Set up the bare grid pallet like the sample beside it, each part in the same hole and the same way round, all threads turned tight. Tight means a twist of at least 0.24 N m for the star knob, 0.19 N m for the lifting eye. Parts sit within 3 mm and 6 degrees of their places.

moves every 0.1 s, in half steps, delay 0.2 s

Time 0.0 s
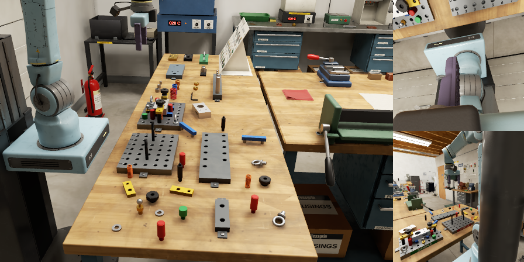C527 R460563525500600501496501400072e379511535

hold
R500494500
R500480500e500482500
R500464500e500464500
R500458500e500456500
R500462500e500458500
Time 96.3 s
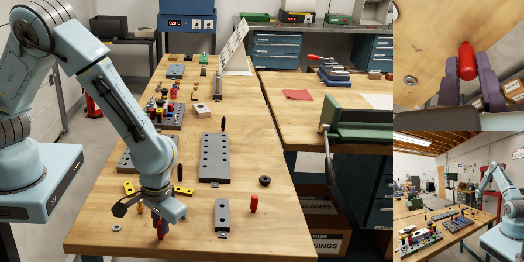C527 R481645408500600501574500433018e430531417

R488454536
R479450563
R472454583
R469460589
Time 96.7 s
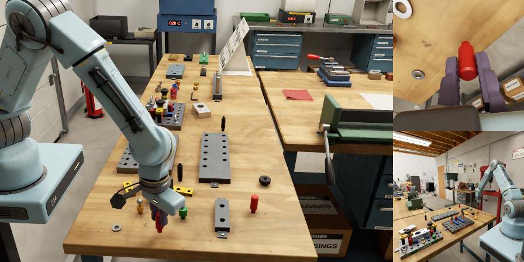C527 R480639412501600501574500433018e427527420

R470464590
R469468594
R469472594
R469474594
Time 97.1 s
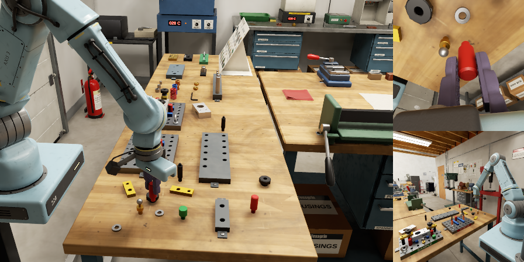C527 R474630430501600501574500433018e420517432

R468476596
R468478596
R468482596
R468484596
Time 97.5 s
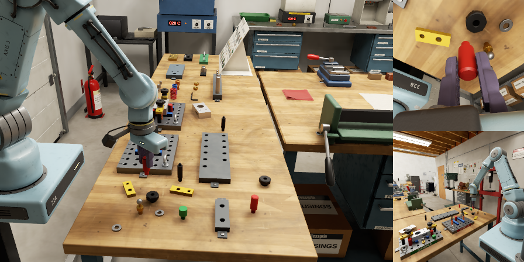C527 R466624453501600501574500433018e412511447

R468488596
R468492596
R469504594
R470520590500502500500
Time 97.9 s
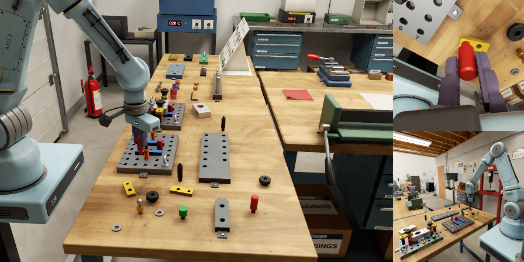C527 R460621472501600501574500433018e409509454

R477544566
R488566530
R497568506
R501550499
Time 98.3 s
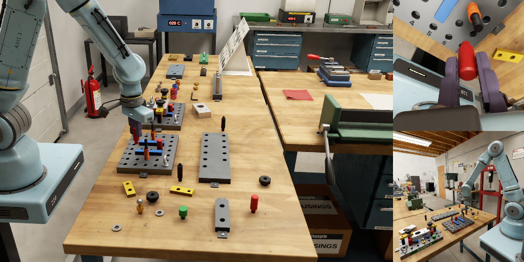C527 R453626490501600500574500432018e412510462

R501528499500500500500
R500512500
hold
R499498499
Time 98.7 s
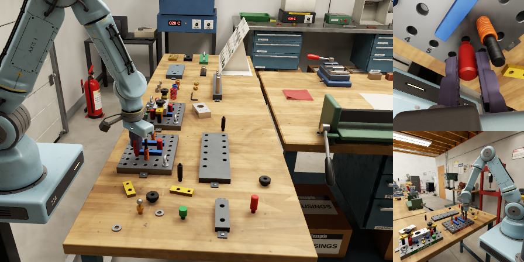C527 R453637491500600501574500432018e422515466

hold
R501502499
R500506500
R500510500499500501500
